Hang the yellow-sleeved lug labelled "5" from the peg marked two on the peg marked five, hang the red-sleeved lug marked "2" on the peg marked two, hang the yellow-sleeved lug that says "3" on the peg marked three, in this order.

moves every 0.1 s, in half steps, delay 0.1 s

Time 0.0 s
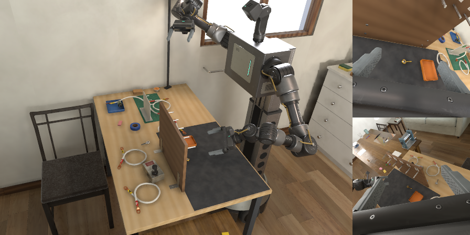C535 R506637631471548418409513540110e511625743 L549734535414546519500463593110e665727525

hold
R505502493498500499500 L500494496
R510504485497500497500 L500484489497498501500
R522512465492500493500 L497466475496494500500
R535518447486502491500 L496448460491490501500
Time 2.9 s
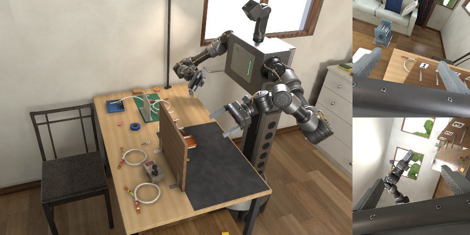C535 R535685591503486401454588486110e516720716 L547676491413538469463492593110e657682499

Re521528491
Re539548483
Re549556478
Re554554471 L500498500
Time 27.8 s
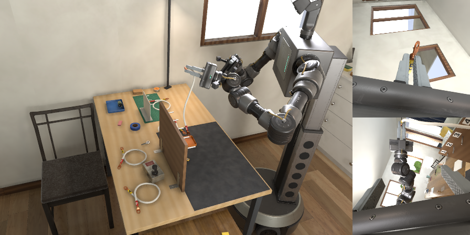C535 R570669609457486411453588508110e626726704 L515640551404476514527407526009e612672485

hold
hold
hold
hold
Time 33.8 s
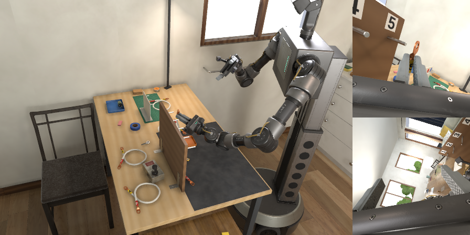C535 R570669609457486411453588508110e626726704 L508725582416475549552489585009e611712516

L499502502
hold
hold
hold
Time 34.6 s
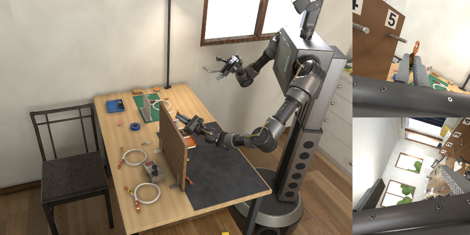C535 R570669609457486411453588508110e626726704 L508725582416475549553489584009e611712516

hold
hold
hold
hold
hold
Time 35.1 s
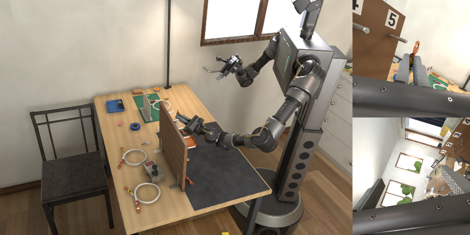C535 R570669609457486411453588508110e626726704 L508725582416475549552489585009e611712516

hold
hold
hold
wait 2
L494500500
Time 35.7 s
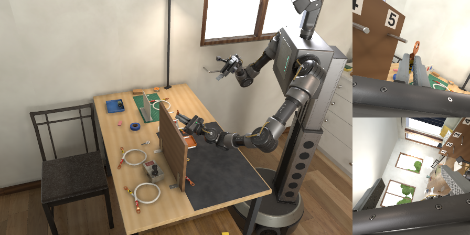C535 R570669609457486411453588508110e626726704 L508725582416475549552489584009e611712516

L488500498
L482500496499500502500
L481500495
L480498497
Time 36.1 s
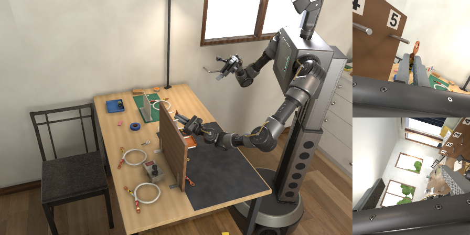C535 R570669609457486411453588508110e626726704 L506725581416475549552489584009e610711517

L484498496
L487500495
L487500495
L483500494
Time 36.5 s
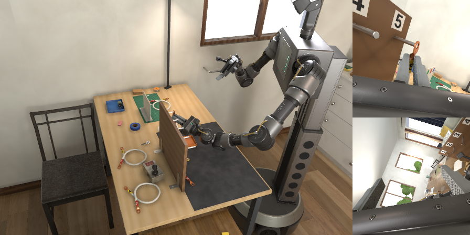C535 R570669609457486411453588508110e626726704 L502725580417475549553490584009e608711520

L479500492
L476498491
L473498492
L478500492
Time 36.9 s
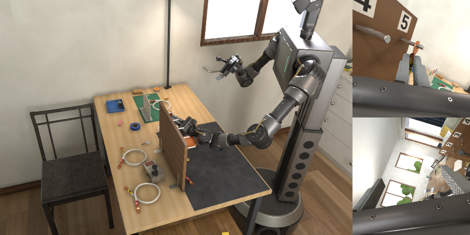C535 R570669609457486411453588508110e626726704 L498725579417475549553490584009e606711522

L485500494
hold
hold
hold
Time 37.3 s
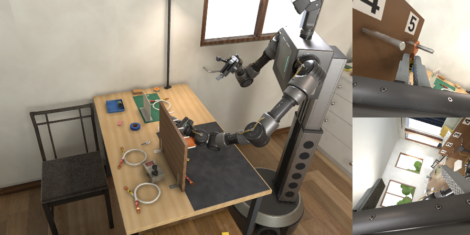C535 R570669609457486411453588508110e626726704 L495725578416475549553490584009e604710524

hold
hold
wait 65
L500500500500500500512
hold
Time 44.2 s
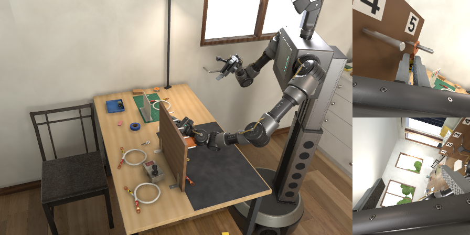C535 R570669609457486411453588508110e626726704 L495725578416475549552490584009e604710524

hold
hold
hold
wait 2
L505500498
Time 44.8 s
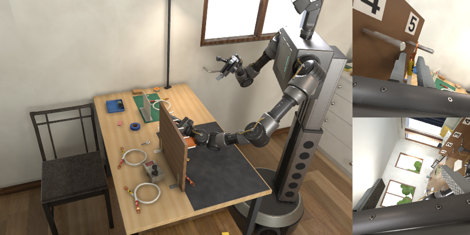C535 R570669609457486411453588508110e626726704 L495725578416475549552490584021e604710524

L514502492
L529502485
L547502484
L565502480501500498500
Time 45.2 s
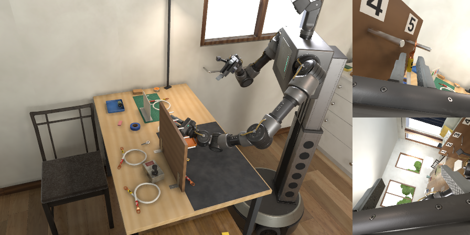C535 R570669609457486411453588508110e626726704 L500726575416475549552490585021e608710518

L580498475500500494511
L586490471499500485500
L578478463498500476500
L563462451499498470500
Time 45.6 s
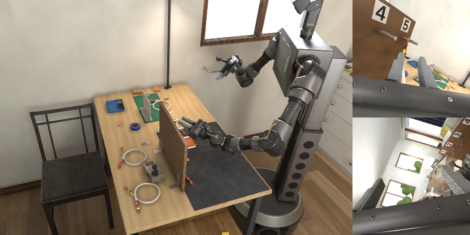C535 R570669609457486411453588508110e626726704 L517724569414485548550484585032e620705500

L544444440499498468500
L523430434497496469500
L507422430496494471500
L500420427497494469500
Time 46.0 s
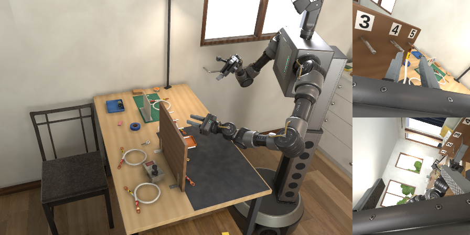C535 R570669609457486411453588508110e626726704 L524710555411506545542475587032e627684481

L499424423499492463500
L505428419498490461500
L508432417498490461500
L509442426498490465500
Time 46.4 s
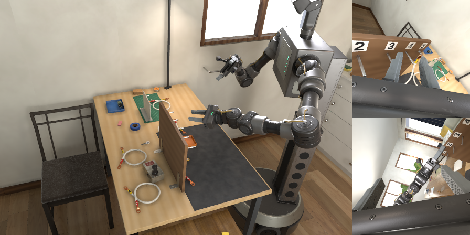C535 R570669609457486411453588508110e626726704 L524695538413530539528466590032e633661471

L506452438499490470500
L506466457498492478500
L504480474498494489500
L502494490498498495500
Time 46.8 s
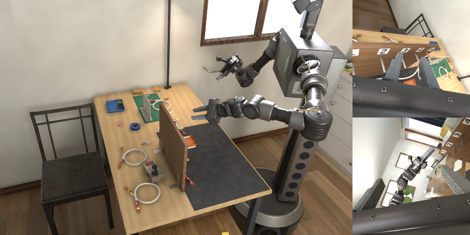C535 R570669609457486411453588508110e626726704 L526687528416544533517463591032e636654469

hold
hold
hold
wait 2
B504500495
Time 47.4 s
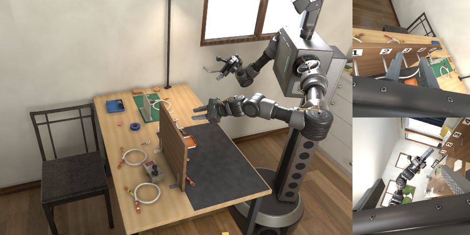C535 R570669609457486411453588508110e626726704 L526687528417545533517464592032e636654470

B514500485
B525499473
L487504506 B536499462
R486506508 B545498452
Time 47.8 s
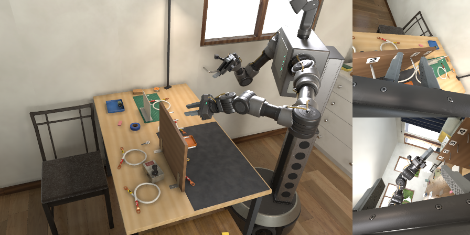C535 R563668616452486413453588511110e624726707 L514686538419544538522464590032e624654472

L491502507 B553497443
R498500506 B559497437
B565496432
B567496429
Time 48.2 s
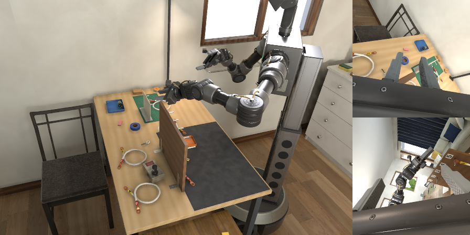C535 R537669647436486425456588520110e615726725 L473686580428545553540463584032e563654496

B566496429
B565496431
B561496435
B555497442
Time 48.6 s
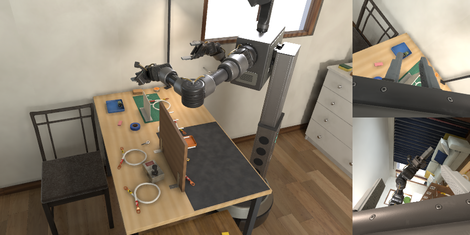C535 R519669679423486438461588528110e611726738 L443687625439545565554463576032e524654520

B548497450
B538498461
B527499472
R505498493 L505496493 B515499485
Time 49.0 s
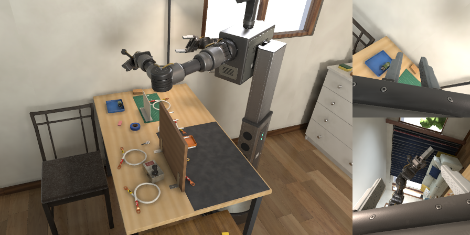C535 R509669706415486449466588533110e609726752 L427687662449545573564464567032e489654550

L508494486502500501500
hold
L504498495
hold
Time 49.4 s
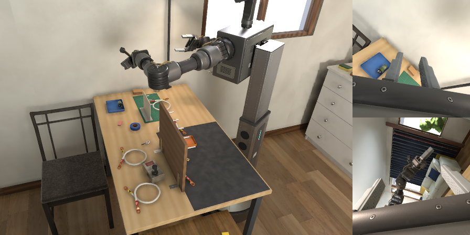C535 R509669707414486450466588534110e608726754 L426686665450545574566463566032e484654555

hold
hold
hold
hold
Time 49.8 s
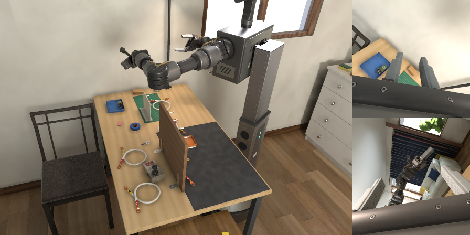C535 R509669708414486451466588534110e608726754 L426687666450545574566463566032e484654556

hold
R500500500
hold
L499506491499496497500
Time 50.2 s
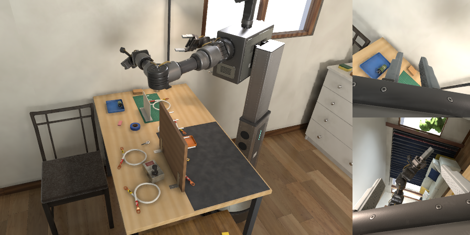C535 R509669708414486451466588534110e608726754 L426687666450545574566463566032e484654555

L500514478498492493500
L499530457496486488500
L498546437494476481500
L497560418492468476500
